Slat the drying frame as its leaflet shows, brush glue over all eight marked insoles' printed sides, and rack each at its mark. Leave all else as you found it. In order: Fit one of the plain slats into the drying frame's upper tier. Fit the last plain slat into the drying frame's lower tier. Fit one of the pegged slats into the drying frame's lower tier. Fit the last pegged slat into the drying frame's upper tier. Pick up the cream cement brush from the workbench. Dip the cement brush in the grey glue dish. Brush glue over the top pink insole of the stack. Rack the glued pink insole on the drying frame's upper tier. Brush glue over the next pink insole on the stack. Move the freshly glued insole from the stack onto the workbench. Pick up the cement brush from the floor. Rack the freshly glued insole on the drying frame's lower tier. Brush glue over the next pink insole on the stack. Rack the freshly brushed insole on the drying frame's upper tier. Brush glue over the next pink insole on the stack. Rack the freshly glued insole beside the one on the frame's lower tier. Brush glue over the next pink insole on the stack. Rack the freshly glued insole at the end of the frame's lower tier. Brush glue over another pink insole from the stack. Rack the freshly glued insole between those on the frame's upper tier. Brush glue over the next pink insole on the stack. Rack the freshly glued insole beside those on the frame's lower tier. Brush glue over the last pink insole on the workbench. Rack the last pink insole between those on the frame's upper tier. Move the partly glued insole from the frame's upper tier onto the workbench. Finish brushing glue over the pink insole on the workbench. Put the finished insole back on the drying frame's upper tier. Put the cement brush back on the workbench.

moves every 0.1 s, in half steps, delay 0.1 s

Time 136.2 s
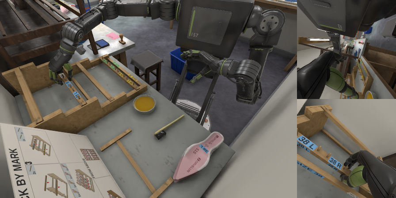C548 R399615388494600503424497435029t517530624i521574626m504574626r490540566l478539559e448564474 L542599382426564518518546413096t515511623i521396625m504395625r487395622l472396603e622633373

R532428506495500490500t498473499 Lt500487501i500514501m500512500r500512500
R560428507497500492500t499486499 Lt500487500i500512500m500512500r500512500l501510504
R583438509498496496500t500498500i500503499 Lt500488500i500511500m500512500r500512500l501510503
R593452509500492500500t500502501 Lt500488500i500511500m500512500r500512500l500509502
R584464513502480504500 Lt500487500i500511500m500512500r500512500l500514501
